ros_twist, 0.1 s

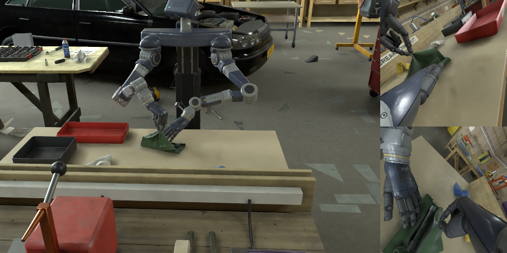R 555 -102 939, 16 -5 -99, 27 96 -1, 0, tips 15 40 123, 16 54 124, 7 45 63, -11 43 56, -22 42 51. L 427 -59 807, 9 -22 -97, -77 60 -21, 29, tips 55 -104 75, 27 -143 97, 4 -153 102, -18 -145 98, -39 -123 85. Base. Camera 2239 151 1744, -90 -5 -43, -6 100 -1

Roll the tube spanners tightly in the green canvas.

right_twist: {linear: {x: 0.014, y: 0.001, z: -0.004}, angular: {x: 0.00, y: 0.00, z: 0.00}}
right_gripper: {position: 0.000}
right_thumb: {thumb_x: 0.000, thumb_y: 0.000, thumb_z: 0.000}
right_index: {index_x: 0.000, index_y: 0.000, index_z: 0.000}
right_middle: {middle_x: 0.000, middle_y: 0.000, middle_z: 0.000}
right_ring: {ring_x: 0.000, ring_y: 0.000, ring_z: 0.000}
right_little: {little_x: 0.000, little_y: 0.000, little_z: 0.000}
left_twist: {linear: {x: 0.018, y: -0.005, z: -0.001}, angular: {x: 0.00, y: 0.00, z: 0.00}}
left_gripper: {position: 0.029}
left_thumb: {thumb_x: 0.000, thumb_y: 0.000, thumb_z: 0.000}
left_index: {index_x: 0.000, index_y: 0.000, index_z: 0.000}
left_middle: {middle_x: 0.000, middle_y: 0.000, middle_z: 0.000}
left_ring: {ring_x: 0.000, ring_y: 0.000, ring_z: 0.000}
left_little: {little_x: 0.000, little_y: 0.000, little_z: 0.000}
cmd_vel: {linear: {x: 0.000, y: 0.000}, angular: {z: 0.00}}
